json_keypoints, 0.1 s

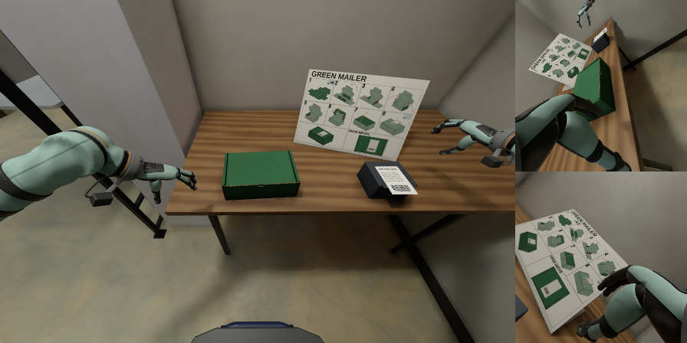R 627 -566 951, 49 7 -87, 86 11 49, 54, tips 13 6 105, 17 73 105, 3 73 105. L 471 210 906, -1 0 -100, -50 87 1, 80, tips 13 7 104, 18 -86 105, 3 -85 105. Base. Head 0 34. Camera 205 -8 1279, 68 0 -74, 0 -100 -1
{"right": {"points": [567.9, -573.9, 1055.3, 594.7, -569.8, 932.7, 658.7, -561.4, 969.4], "thumb": [13.2, 6.0, 104.6], "index": [17.3, 73.0, 105.3], "middle": [3.0, 72.7, 105.0]}, "left": {"points": [471.8, 209.5, 1025.6, 446.3, 253.1, 905.9, 495.9, 166.6, 905.3], "thumb": [13.1, 6.6, 104.5], "index": [17.7, -85.8, 105.0], "middle": [3.0, -85.5, 104.9]}, "base": [0.0, 0.0, 0.000], "head": [-0.002, 0.595]}

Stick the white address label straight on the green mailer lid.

{"right": {"points": [564.3, -569.2, 1060.2, 591.5, -565.8, 937.6, 655.5, -557.1, 974.7], "thumb": [13.2, 5.8, 104.6]}, "left": {"points": [468.4, 214.0, 1026.4, 443.3, 257.0, 906.5, 492.8, 170.8, 906.4], "thumb": [12.9, 6.6, 104.5], "index": [17.6, -85.4, 104.8], "middle": [3.0, -85.6, 104.9]}, "base": [-17.2, 33.1, -0.024]}
